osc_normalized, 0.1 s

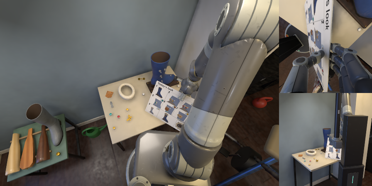R 461 -98 252, 0 0 -100, 87 -50 0, 0, tips 0 -14 175, 30 8 178, 0 9 178, -30 9 178. Base. Head 5 59. Camera 7 162 1004, 52 5 -86, 9 -100 0

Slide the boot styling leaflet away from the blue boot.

[0.000, -0.043, -0.001, -0.005, 0.001, -0.101, 1.00, 0.000, 0.000, 0.000, 0.000, 0.000, 0.000, 0.000, 0.000, 0.000, 0.000, 0.000, 0.000, 0.000, 0.000, 0.000, 0.000, 0.000]
